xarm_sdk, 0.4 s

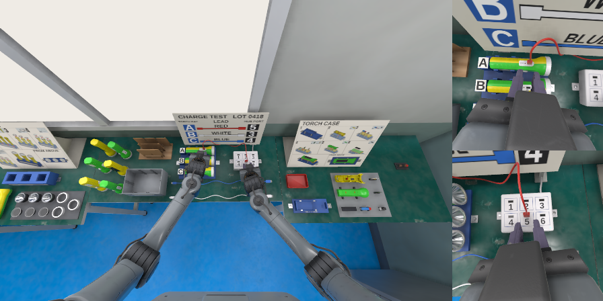R 478 -114 880, 63 0 -78, 12 -99 9, 25. L 539 129 899, 63 1 -78, -10 -99 -9, 21. Base. Head 0 69. Camera 216 0 1787, 36 0 -93, 0 -100 0
right.set_servo_cartesian([478.4, -114.0, 879.6, 173.3, -38.7, 10.9])
right.set_gripper_position(225)
left.set_servo_cartesian([539.4, 128.6, 899.3, -173.5, -38.6, -9.7])
left.set_gripper_position(193)
base.move(0.0, 0.0, 0.0)
head.move(0.1, 68.8)

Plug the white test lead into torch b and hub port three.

right.set_servo_cartesian([454.4, -125.2, 892.1, 165.3, -26.7, 24.8])
left.set_servo_cartesian([508.6, 144.2, 909.4, -165.9, -26.8, -23.7])
base.move(-0.1, 0.1, 0.0)
head.move(0.3, 68.8)
